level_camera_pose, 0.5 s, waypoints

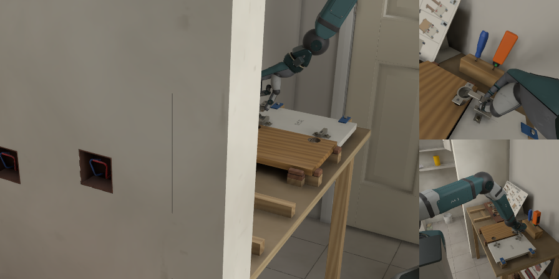R 172 731 1877, -17 95 -27, -87 -2 49, 3, tips 15 33 124, 16 60 125, 7 44 64. Base. Camera 825, 1 41 91, 100 -2 0
R543683719483595473413498549003t500500500i500500500m500500500 B500500500

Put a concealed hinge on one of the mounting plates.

R543686718482594471413498549000t502518493i503482493
